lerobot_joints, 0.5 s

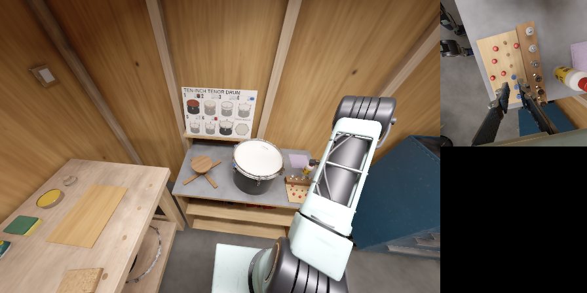R joints 25 56 -18 89 23 39 36, 466 -330 83, -1 1 -100, 100 1 -1, 22. Torso joints 430. Base. Camera 1 142 808, 70 8 -71, 11 -99 0
{"j1.pos": 24.8, "j2.pos": 56.3, "j3.pos": -17.6, "j4.pos": 88.7, "j5.pos": 23.3, "j6.pos": 39.3, "j7.pos": 36.0, "grip.pos": 16, "t1.pos": 429.8, "forward.pos": 0.0, "left.pos": 0.0, "turn_left.pos": 0.0}

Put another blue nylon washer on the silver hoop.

{"j1.pos": 25.2, "j2.pos": 57.6, "j3.pos": -17.1, "j4.pos": 88.4, "j5.pos": 24.0, "j6.pos": 37.7, "j7.pos": 36.1, "grip.pos": 16, "t1.pos": 429.8, "forward.pos": 0.0, "left.pos": 0.0, "turn_left.pos": 0.0}
